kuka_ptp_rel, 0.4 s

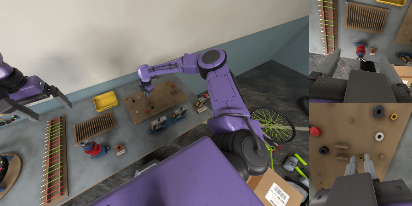R joints 107 32 51 82 -49 -75 -48, 570 -204 36, 0 1 -100, 94 33 0, 20. L joints 161 35 36 107 -11 -96 69, 442 201 312, 0 0 -100, 0 -100 0, 94. Torso joints 742. Base. Head -27 55. Camera 115 -33 620, 52 -26 -82, -45 -89 0

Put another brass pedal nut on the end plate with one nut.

R: PTP_REL {A1 -1.45, A2 -0.62, A3 -0.59, A4 -0.76, A5 -1.00, A6 1.88, A7 -0.65}
L: PTP_REL {A1 0.10, A2 0.06, A3 -0.01, A4 0.11, A5 -0.01, A6 0.01, A7 0.04}
